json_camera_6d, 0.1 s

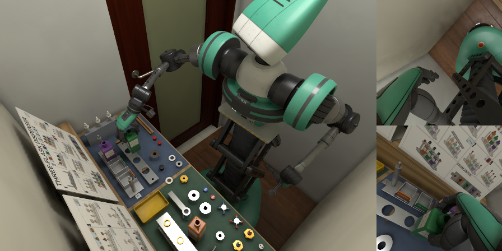R -265 50 1063, 1 65 76, -80 46 -38, 45, tips 15 14 124, 24 73 126, 6 73 125, -10 42 57, -22 41 51. L 413 234 1136, -25 -23 94, -64 -69 -34, 96, tips 15 12 123, 21 -106 124, 4 -106 125, -13 -107 122, -28 -104 102. Base. Camera 1846, 0 -66 -76
{"right": {"position": [-0.265, 0.050, 1.063], "rotation": [0.596, 0.609, -0.523, -0.803, 0.458, -0.382], "gripper": 0.045, "thumb": [0.015, 0.014, 0.124], "index": [0.024, 0.073, 0.126], "middle": [0.006, 0.073, 0.125], "ring": [-0.010, 0.042, 0.057], "little": [-0.022, 0.041, 0.051]}, "left": {"position": [0.413, 0.234, 1.136], "rotation": [-0.727, 0.686, -0.029, -0.639, -0.691, -0.338], "gripper": 0.096, "thumb": [0.015, 0.012, 0.123], "index": [0.021, -0.106, 0.124], "middle": [0.004, -0.106, 0.125], "ring": [-0.013, -0.107, 0.122], "little": [-0.028, -0.104, 0.102]}, "base": [0.000, 0.000, 0.000]}

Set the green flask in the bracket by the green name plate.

{"right": {"position": [-0.296, 0.072, 1.028], "rotation": [0.624, 0.589, -0.513, -0.782, 0.472, -0.408], "gripper": 0.030, "thumb": [0.017, 0.037, 0.120], "index": [0.023, 0.061, 0.123], "middle": [0.006, 0.062, 0.122], "ring": [-0.010, 0.043, 0.056], "little": [-0.022, 0.042, 0.050]}, "left": {"position": [0.413, 0.234, 1.136], "rotation": [-0.727, 0.686, -0.029, -0.639, -0.691, -0.338], "gripper": 0.096, "thumb": [0.015, 0.012, 0.123], "index": [0.021, -0.106, 0.124], "middle": [0.004, -0.106, 0.125], "ring": [-0.013, -0.107, 0.122], "little": [-0.028, -0.104, 0.102]}, "base": [0.000, 0.000, 0.000]}
